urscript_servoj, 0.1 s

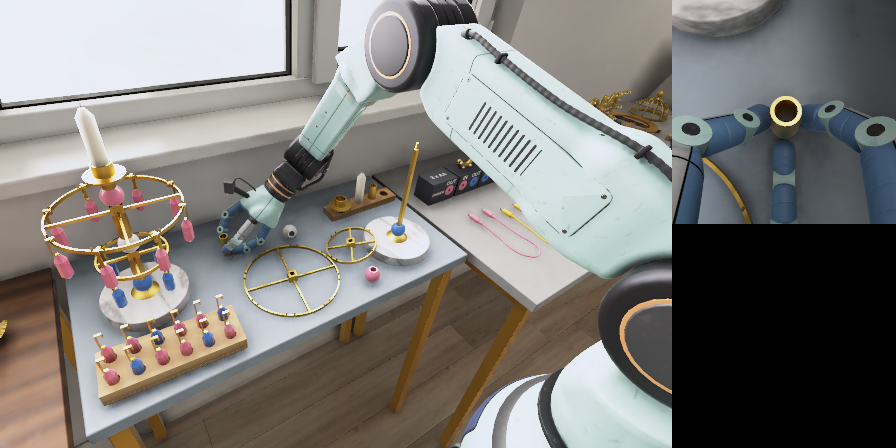R joints -2 58 78 64 48 -11, 588 192 28, 10 68 -73, 81 -48 -33, 22, tips 0 -17 146, 16 10 146, -19 11 147. Torso joints 270. Base. Camera -16 363 574, 63 -46 -62, -54 -84 7
servoj([-0.0354, 1.0149, 1.3638, 1.1239, 0.8392, -0.1875])
rq_move(215)
set_thumb([0.000, -0.017, 0.146])
set_index([0.016, 0.010, 0.146])
set_middle([-0.019, 0.011, 0.147])
set_torso([0.270])
set_base([0.000, 0.000, 0.0000])

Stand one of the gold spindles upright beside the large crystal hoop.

servoj([-0.0354, 1.0189, 1.3612, 1.1250, 0.8387, -0.1885])
rq_move(243)
set_thumb([0.000, -0.015, 0.146])
set_index([0.014, 0.007, 0.146])
set_middle([-0.018, 0.011, 0.147])
